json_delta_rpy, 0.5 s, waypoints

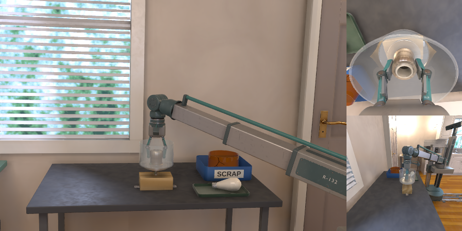R 700 -633 144, 1 0 -100, 99 -11 1, 53. Base. Camera 873 1011 561, -14 -98 -15, -99 14 3

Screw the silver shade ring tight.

{"arm": {"position": {"x": -1.4, "y": -0.2, "z": -1.3}, "rotation": {"roll": -0.1, "pitch": 0.5, "yaw": -60.4}, "grip": 0.45}, "base": {"forward": 0.0, "left": 0.1, "turn_left": 0.0}}
